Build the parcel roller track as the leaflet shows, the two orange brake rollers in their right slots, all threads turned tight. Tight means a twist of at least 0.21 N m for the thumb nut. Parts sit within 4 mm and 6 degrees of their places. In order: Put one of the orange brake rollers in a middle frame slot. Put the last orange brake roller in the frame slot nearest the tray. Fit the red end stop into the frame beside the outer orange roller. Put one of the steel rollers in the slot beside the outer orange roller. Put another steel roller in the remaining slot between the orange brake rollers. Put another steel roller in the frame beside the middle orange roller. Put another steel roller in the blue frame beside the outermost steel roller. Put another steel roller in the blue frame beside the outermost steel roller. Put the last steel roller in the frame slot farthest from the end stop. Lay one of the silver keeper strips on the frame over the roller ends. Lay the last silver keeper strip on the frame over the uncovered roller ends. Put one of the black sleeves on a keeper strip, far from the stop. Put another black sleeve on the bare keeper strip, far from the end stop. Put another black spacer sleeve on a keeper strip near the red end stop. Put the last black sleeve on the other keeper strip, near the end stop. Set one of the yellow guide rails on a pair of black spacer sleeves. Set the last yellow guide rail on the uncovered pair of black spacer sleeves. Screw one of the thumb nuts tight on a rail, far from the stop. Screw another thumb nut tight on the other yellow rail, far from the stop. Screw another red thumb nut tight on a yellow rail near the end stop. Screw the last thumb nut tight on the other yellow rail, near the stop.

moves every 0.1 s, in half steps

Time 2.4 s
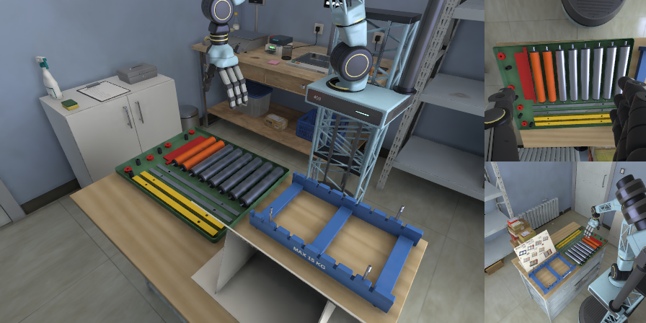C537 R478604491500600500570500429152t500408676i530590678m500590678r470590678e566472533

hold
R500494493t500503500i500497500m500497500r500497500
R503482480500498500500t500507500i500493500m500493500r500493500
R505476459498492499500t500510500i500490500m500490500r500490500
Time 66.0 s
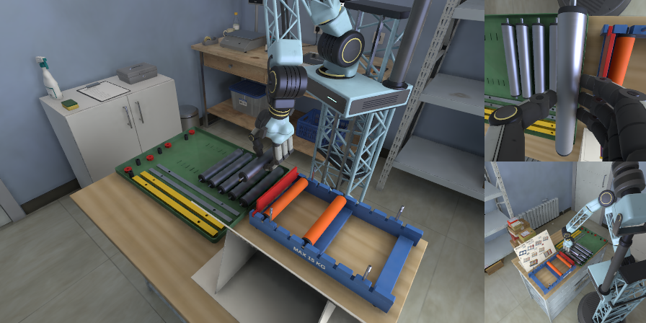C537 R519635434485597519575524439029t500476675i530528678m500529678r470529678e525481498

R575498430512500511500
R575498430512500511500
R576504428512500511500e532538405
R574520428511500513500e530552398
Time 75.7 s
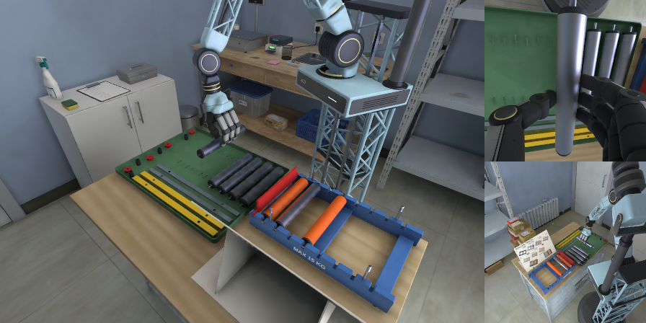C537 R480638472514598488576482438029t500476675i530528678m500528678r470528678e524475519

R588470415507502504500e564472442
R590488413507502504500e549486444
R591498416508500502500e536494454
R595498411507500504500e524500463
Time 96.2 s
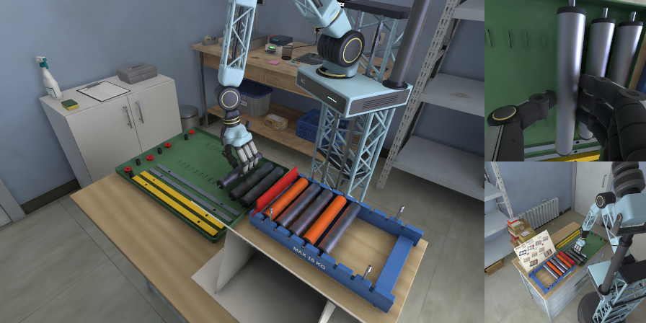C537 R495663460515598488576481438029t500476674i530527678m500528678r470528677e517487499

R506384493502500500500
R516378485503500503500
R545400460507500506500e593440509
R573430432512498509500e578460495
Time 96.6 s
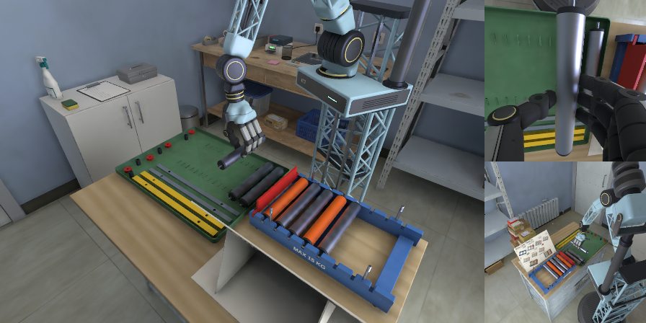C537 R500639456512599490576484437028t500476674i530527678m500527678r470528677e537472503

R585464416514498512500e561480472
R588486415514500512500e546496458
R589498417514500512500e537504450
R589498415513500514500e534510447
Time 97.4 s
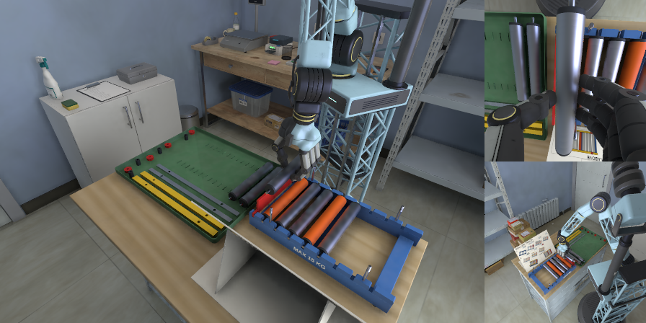C537 R538635420492599511577513437029t500476674i530527678m500527678r470528677e552474482

R584498420511500513500e518536430
R586500421514500512500
R591500416514500512500
R594500412513500514500
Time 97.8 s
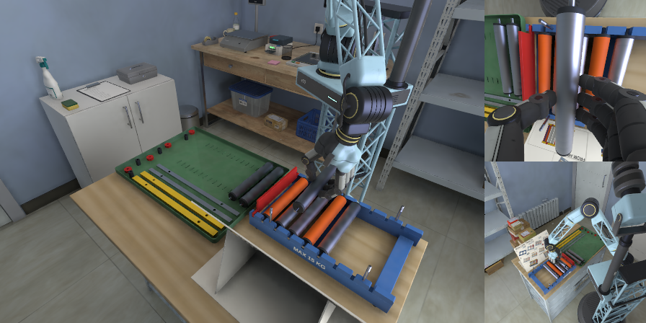C537 R557635402483596521575527439029t500476674i530527678m500527678r470528677e559483465

R597500409513500516500
R595510411513500514500
R587526419513500514500
R559550445510500511500
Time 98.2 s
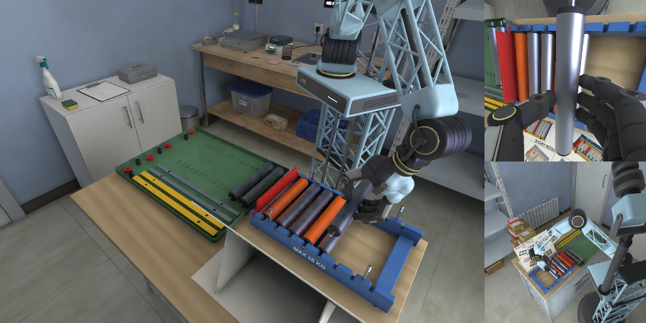C537 R577638383473591532571541443029t500476674i530527678m500528678r470528677e573498445

R535570470
R513568491
R500552498
R500526502
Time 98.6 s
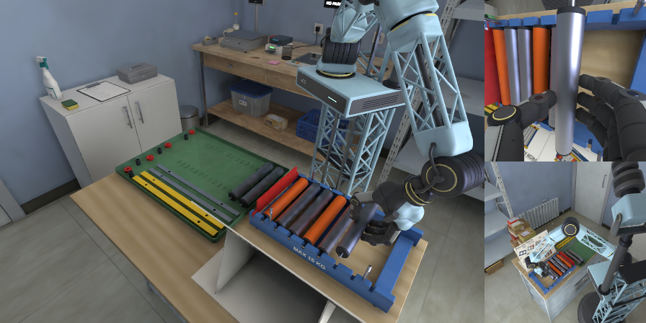C537 R581652379471590534570544444029t500476674i530527678m500528678r470528677e576509436

hold
R500496502500500500500
hold
hold
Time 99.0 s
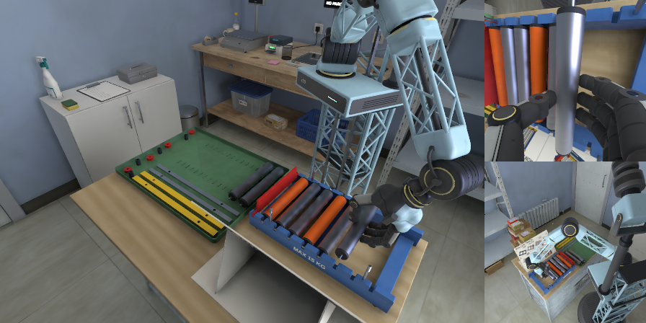C537 R582653379471590534570544444029t500476674i530527678m500528678r470528677e577510435

R500504502501500502500
R498508501
R500516500
R498518500
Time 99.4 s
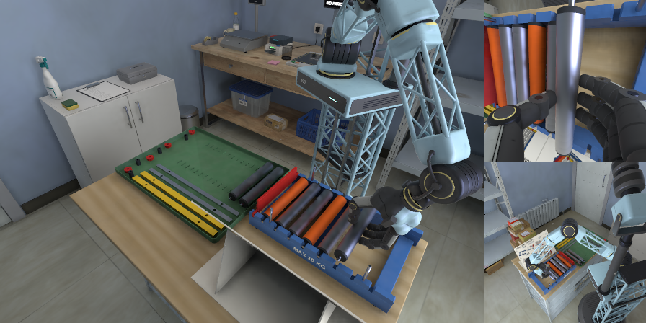C537 R581655379470589534569545444029t500476674i530527678m500528678r470528677e577512434

R498518500
R498516500500500502500
R500516500497500505500
R501518502492500506500
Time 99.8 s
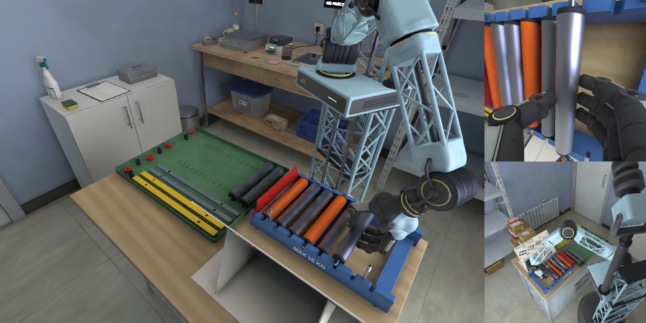C537 R581660379469589534569546443029t500476674i530527678m500528678r470528677e578514432

R503520503493500504500
R503520503495500503500
R501512502
R500502502498500501500
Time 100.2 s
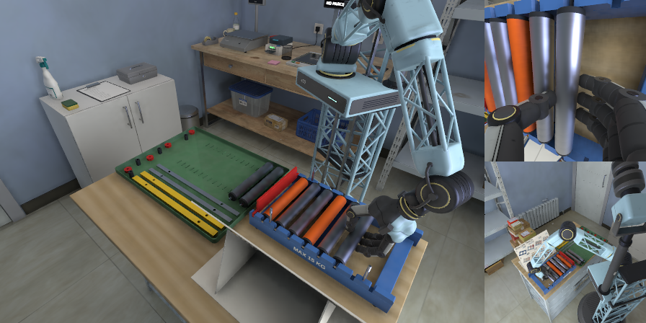C537 R581664379466589531567546442029t500476674i530527678m500528678r470528677e581515431

hold
Rm500486496r500487497
R500500500t500518493i500489497m500490497r500491498
Rt500506498i500496499m500496499r500497499
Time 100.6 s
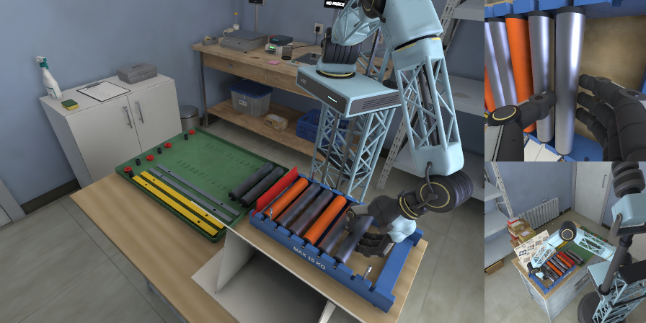C537 R581664379466589530567545441029t500476674i530527678m500528678r470528677e581515432

Rt500499500i500501500m500501500r500500499
hold
Rt500499500i500501500r500501500
R500498502m500501500
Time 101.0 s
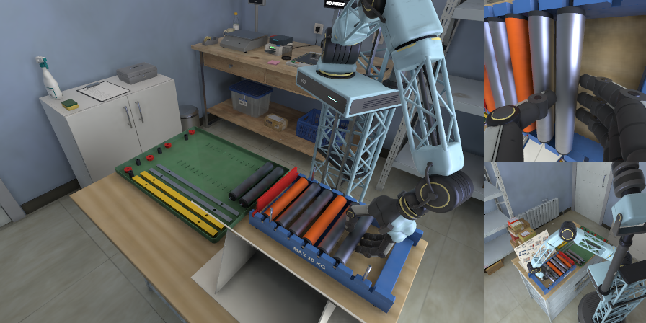C537 R581664379466589530567545441033t500474675i530530678m500530678r470530677e581515432

Rt500499500i500501500r500501500
R500496502m500501500r500501500
R500492500t500498500
R508478494t500499500
R513460489
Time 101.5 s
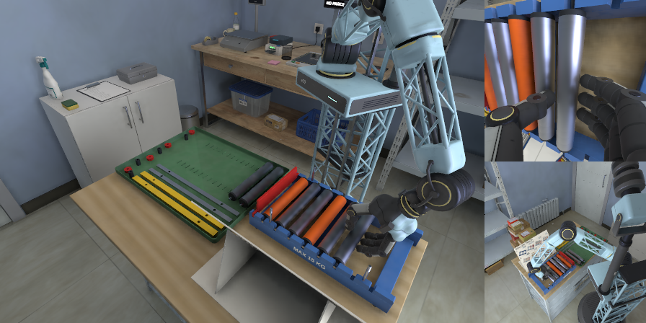C537 R582662379466589530567545441035t500472675i530530678m500531678r470531677e581514432

R516436487t500498500
R513418491t500497501m500499500
R496402507499500498500t500496501r500499501
R470400528497500495500
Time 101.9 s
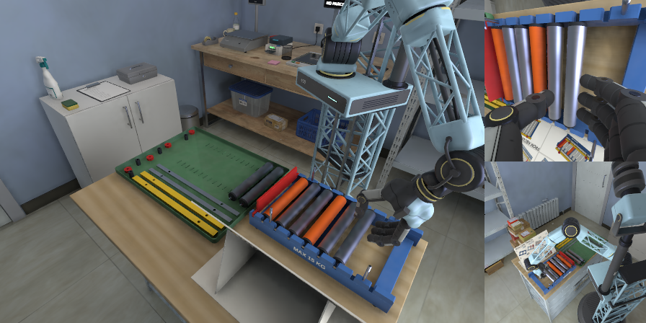C537 R584648377466589529567545441036t500471675i530531678m500530678r470531677e581504439

R436428558492500490500
R415464582487500484500t500498500
R405488592486500482500
R405496592486500482500
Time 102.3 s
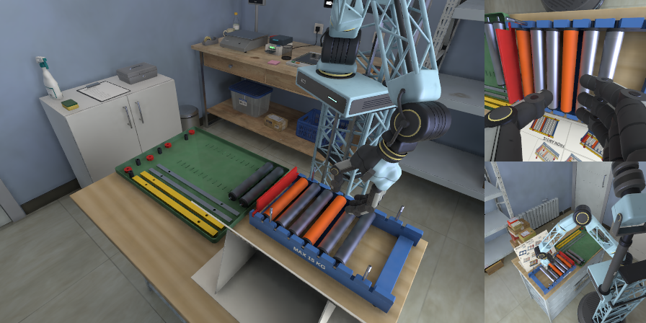C537 R567635393475595520572532438039t500468676i530530678m500530678r470530678e569486457

R410498589488500483500
R413498585488500483500e452456583
R412498585488500483500e474456578
R407498590486500482500e486458573
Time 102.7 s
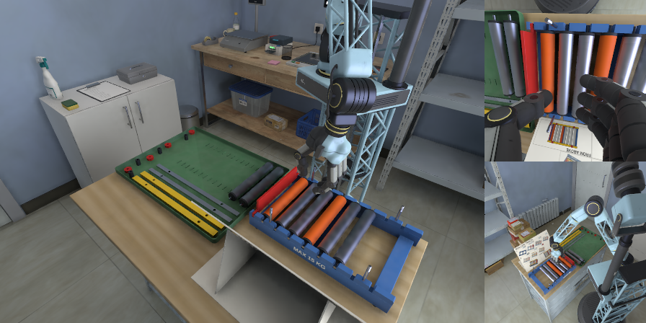C537 R548635411488599511575516436039t500467676i530530678m500530678r470530678e559475475

R405498589485500484500e485464566
R408498586487500484500e477474560
R413500581487498484500e469484556
R416500580487498484500e462490554
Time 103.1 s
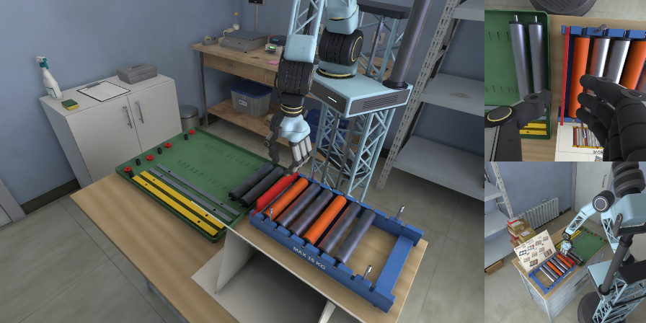C537 R529635430500600500577500436039t500467676i530530678m500530678r470530678e554469489

R418500578487500484500e458494553
R421506577489500487500e452502544
R421516575489498487500e446510534
R435538562491498487500e435524519
